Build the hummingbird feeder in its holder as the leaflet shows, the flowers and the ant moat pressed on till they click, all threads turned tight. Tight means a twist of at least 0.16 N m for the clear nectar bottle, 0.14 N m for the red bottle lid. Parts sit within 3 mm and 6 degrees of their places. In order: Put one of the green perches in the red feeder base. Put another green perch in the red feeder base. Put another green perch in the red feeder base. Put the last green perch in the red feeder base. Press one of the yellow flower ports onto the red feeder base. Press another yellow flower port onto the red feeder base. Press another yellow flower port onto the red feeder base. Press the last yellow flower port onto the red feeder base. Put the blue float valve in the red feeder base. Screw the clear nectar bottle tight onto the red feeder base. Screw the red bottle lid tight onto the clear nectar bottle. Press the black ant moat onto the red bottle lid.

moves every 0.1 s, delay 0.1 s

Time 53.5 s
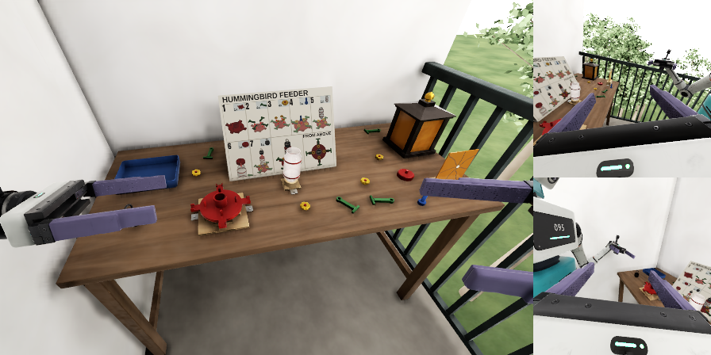C540 R553555295402507519520508598128e613595222 L458571323596507527528466410128e411609245 E513540

hold
B502500497
B508500489
B516500478
B523499467
R501501501 B530499457
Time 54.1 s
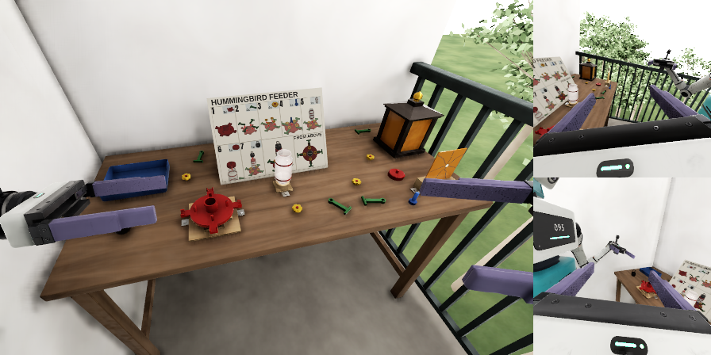C540 R553555295402507519520508598128e612595222 L458571323596507527528466410128e410609243 E513540

L502500501 B536498448
R501500500 B542498441
B546497435
B550497429
B552496425
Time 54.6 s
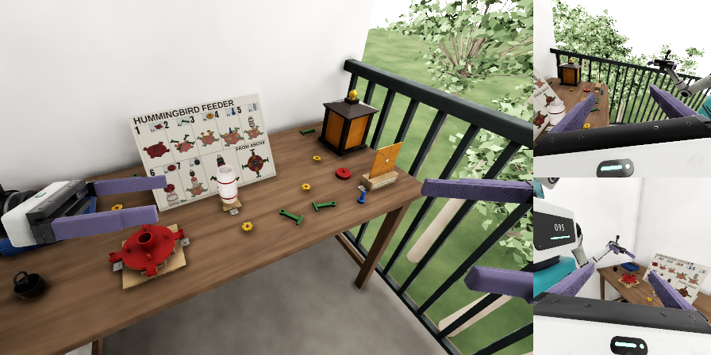C540 R553555295402507519520508598128e612595222 L459571323596507527528466410128e410609240 E513540

B553496424
B553496424
B553497425
B551497428
L500500500500500500500 B547497432
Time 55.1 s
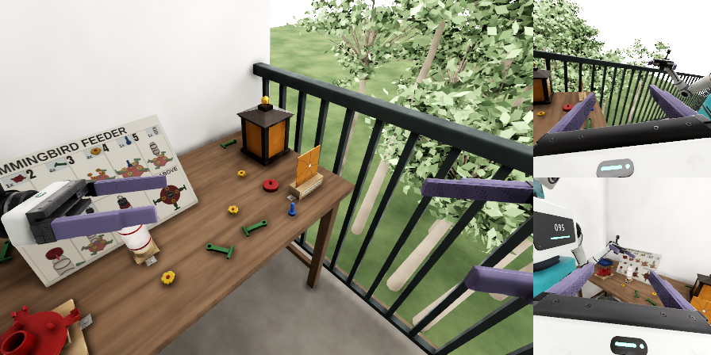C540 R553555295402507519520508598128e612595222 L459571323596507527528466410128e409609240 E513540

B543497438
B538498445
B532498454
B526499463
L499499498 B519500473
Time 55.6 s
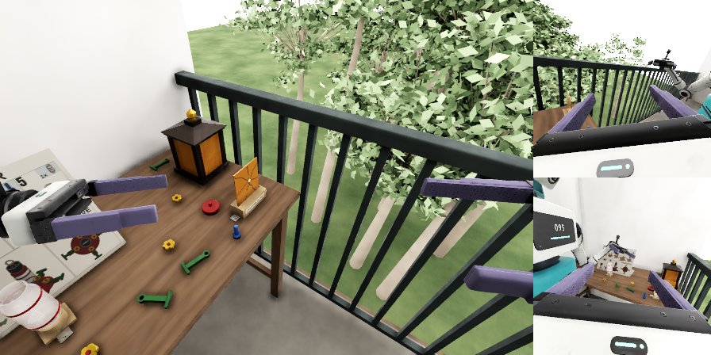C540 R553555295402507519520508598128e612595222 L459571323596507527527466410128e410609243 E513540

R499500500 B511500484
L498500499 B505500494
B509500499
B522500501
R500501503 B537500500
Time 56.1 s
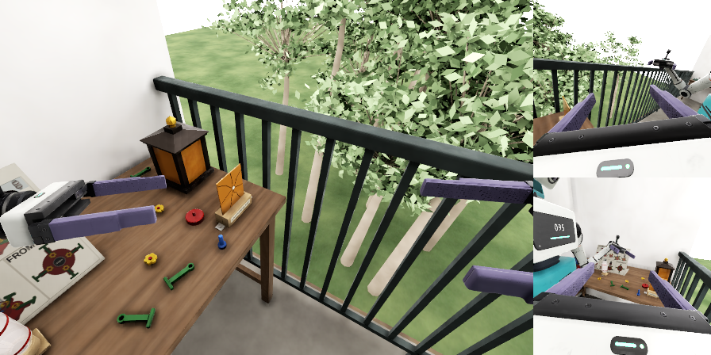C540 R553555296402507519520507598128e613595222 L458571323596507527528466410128e411609245 E513540

B549500500
B555500499
B557500499
B555500500
B549500500
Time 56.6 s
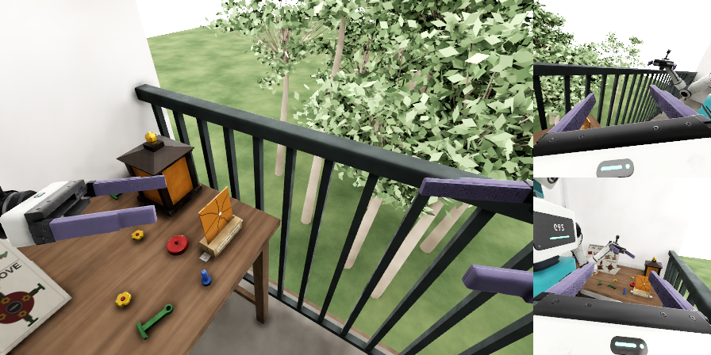C540 R553555295402507519520508598128e612595219 L458571323596507527528466410128e410609242 E513540

B538500500
B525500500
B510500500
hold
hold
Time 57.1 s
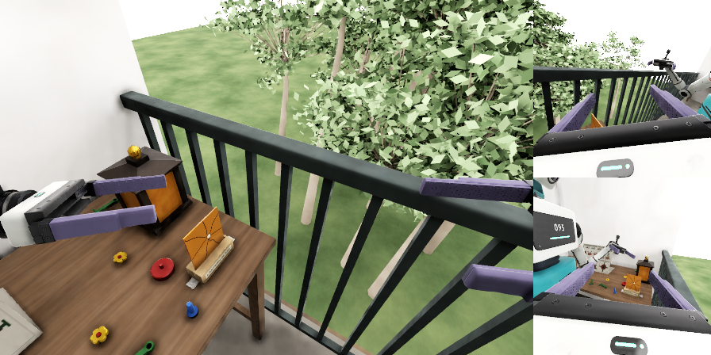C540 R553555295402507519520508598128e612595222 L458571323596507527527466410128e411609245 E513540

hold
hold
hold
hold
L494490498501502499500
L487478496502505498494
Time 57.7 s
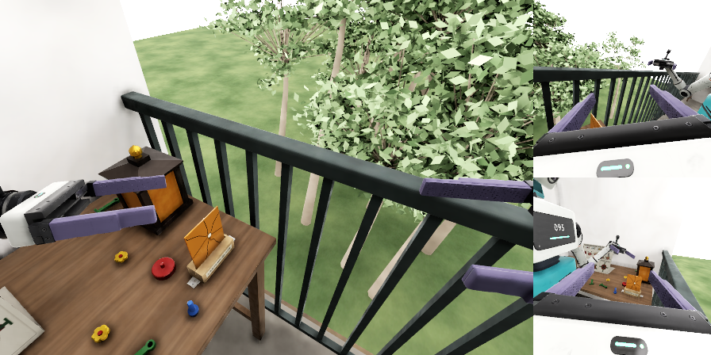C540 R553555295402507519520508598128e613595222 L458571323596507527528466410128e411609245 E513540

L480467494502507497500
L476458493503509496490
L474453492503510495500
L473453492503510495496
L472454493503509496500e475472522
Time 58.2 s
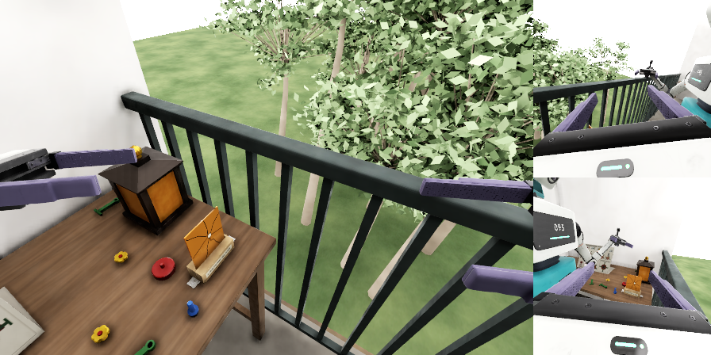C540 R553555295402507519520508598128e613595222 L447552319599500513512469406118e400601257 E513540

L471456497503507496495e472467517
L469460507503503498500e474465517
L467466518503498501494
L467475530503493504500
L468485539503488507496
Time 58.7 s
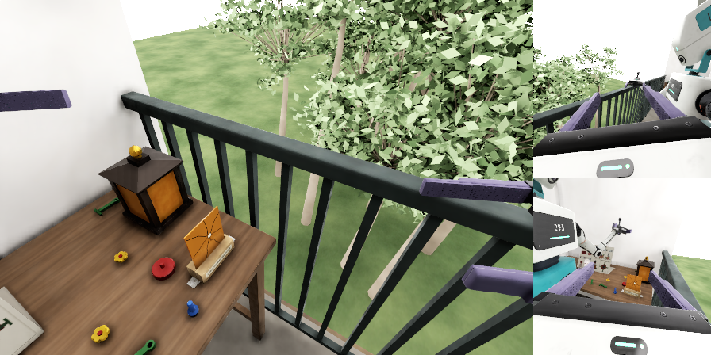C540 R553555295402507519520508598128e613595222 L430529321600496504502474403103e386582268 E513540

L472494542502485508500
L476500543501484509500
L479505543500483509500
L480508543499483509495
L481510542498483509500
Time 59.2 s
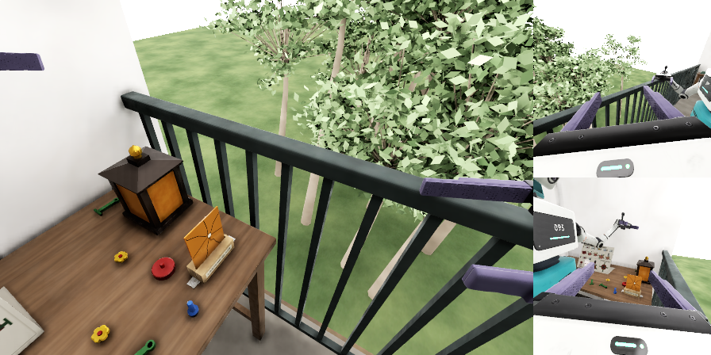C540 R553555295402507519520508598128e613595222 L414525343595510529530480407099e378565272 E513540

L482511540497483509500
L484512539497483509500
L484513539497482509495
L484514538496483508500
L484515537495483508500
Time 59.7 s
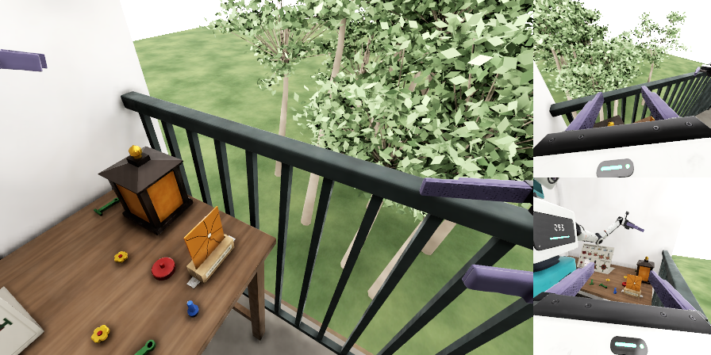C540 R553555295402507519520508598128e613595222 L404530365579527555561483422089e375556271 E513540

L484516536494483507500
L484518535494483507495
L483520534494484507500
L483523533494484507496
L483527532493484506500
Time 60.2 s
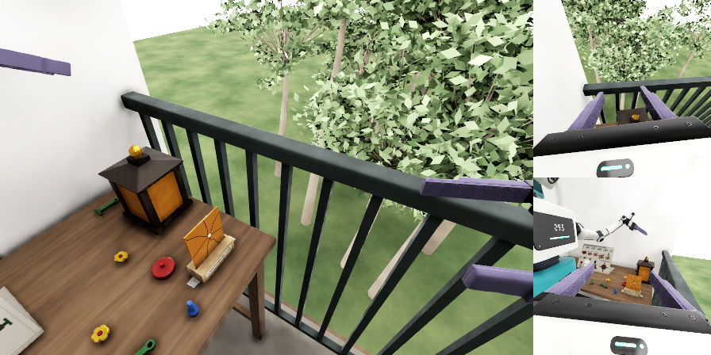C540 R553555296402507519520508598128e613595222 L394539384554544572583485447084e376551275 E513540

L482530530493484506496
L482536527492484506500
L482542524492485506496
L483547518493487505500
L485551511494489504497
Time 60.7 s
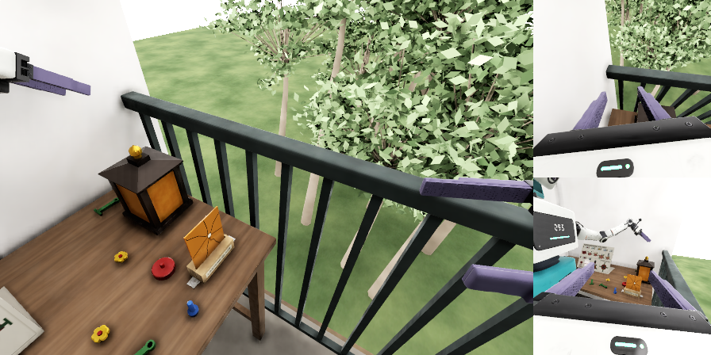C540 R553555295402507519520508598128e613595222 L384558399526560576596490475072e381552283 E513540

L487553503495493504500e501516496
L490554496496496503497
L493553491497499502500
L494551487498501502497
L495550486499502502500
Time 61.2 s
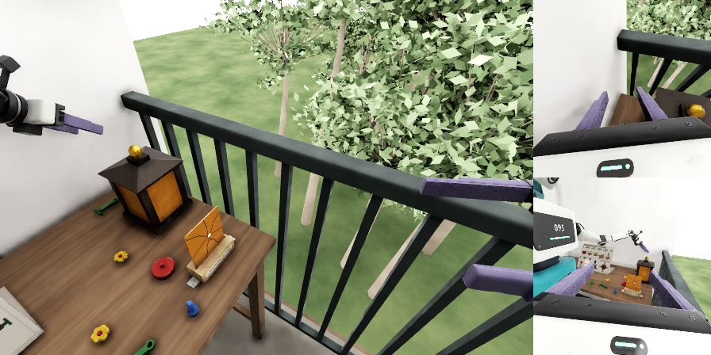C540 R553555295402507519520508598128e613595222 L378587400513568573599494488066e380559279 E513540

L496550485499502502497
L497551485499502502500
L496551484499502502500
L496551484499502502500
L496549485499502502496
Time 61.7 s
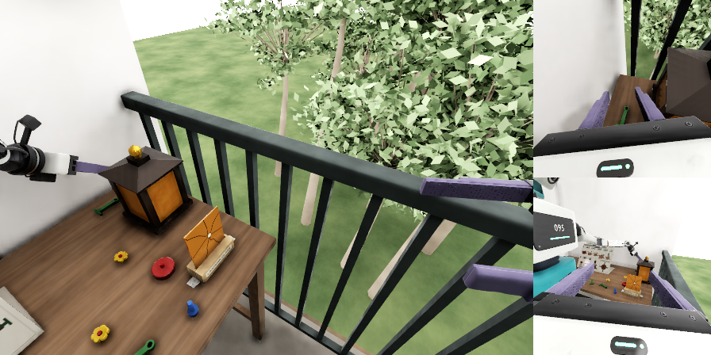C540 R553555295402507519520508598128e613595222 L375615392513569571599498484060e377566270 E513540

L497540488499502501500
L497528492499502501500e507514496
L499515495
hold
hold
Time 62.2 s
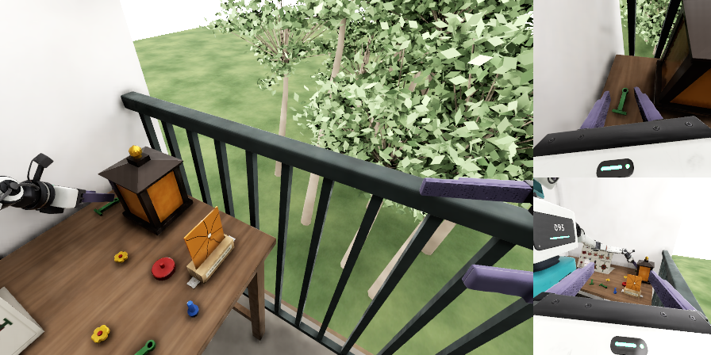C540 R553555295402507519520508598128e613595222 L374635386514571570598500481056e379573267 E513540

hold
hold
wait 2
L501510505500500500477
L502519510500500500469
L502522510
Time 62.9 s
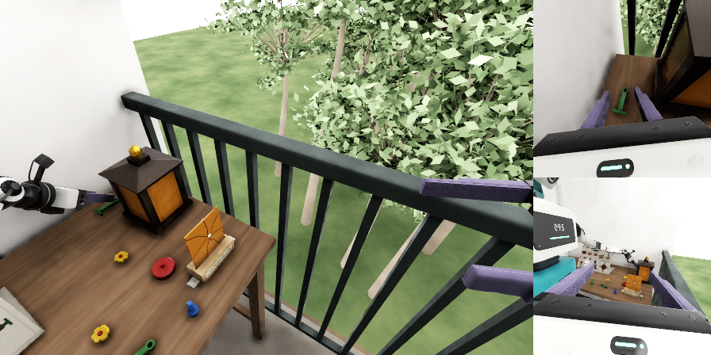C540 R553555296402507519520508598128e613595222 L374636387514571569598500481056e381574268 E513540

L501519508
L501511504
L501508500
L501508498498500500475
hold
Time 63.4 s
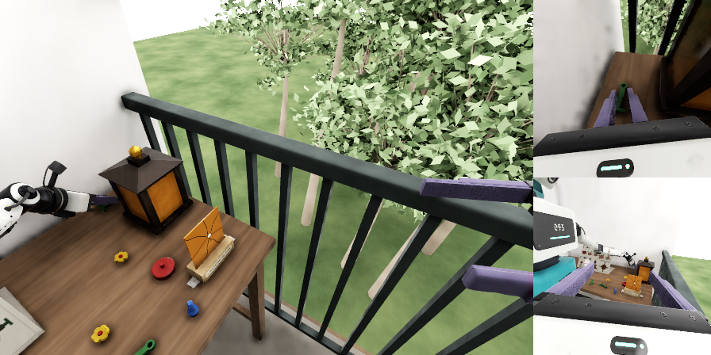C540 R553555296402507519520508598128e612595222 L374642391514570570598500481025e386578274 E513540

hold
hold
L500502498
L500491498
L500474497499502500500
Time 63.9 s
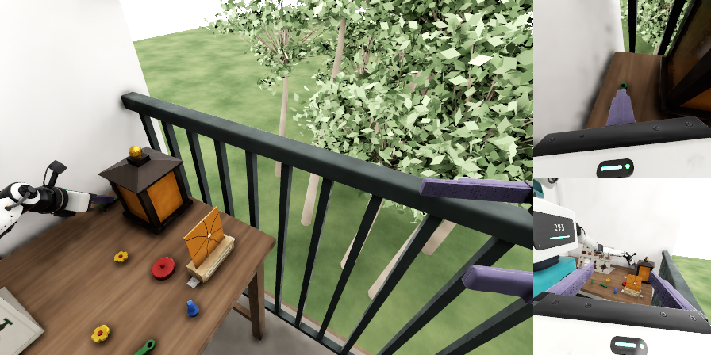C540 R553555296402507519520508598128e612595222 L374642391514570570598500481000e386578273 E513540

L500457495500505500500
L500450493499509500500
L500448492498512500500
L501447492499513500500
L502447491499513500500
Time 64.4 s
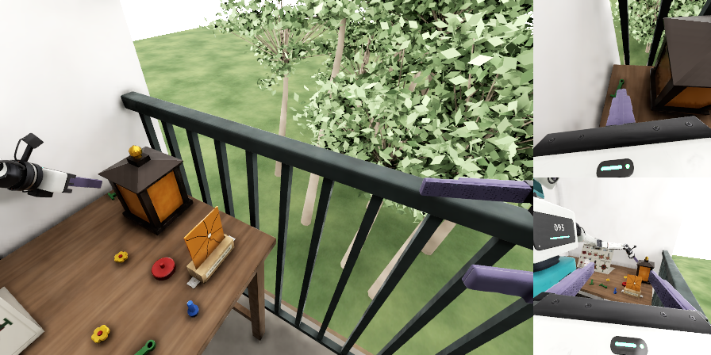C540 R553555295402507519520508598128e613595222 L374620388522572566595500469000e378567270 E513540

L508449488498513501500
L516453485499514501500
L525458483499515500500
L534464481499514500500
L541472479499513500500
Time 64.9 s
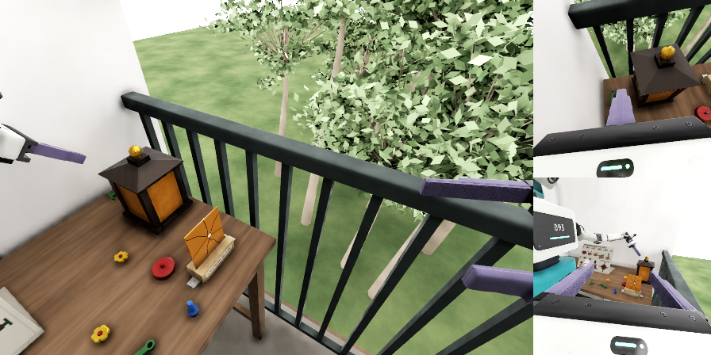C540 R553555296402507519520508598128e613595222 L381593380537573557584500445000e374556270 E513540

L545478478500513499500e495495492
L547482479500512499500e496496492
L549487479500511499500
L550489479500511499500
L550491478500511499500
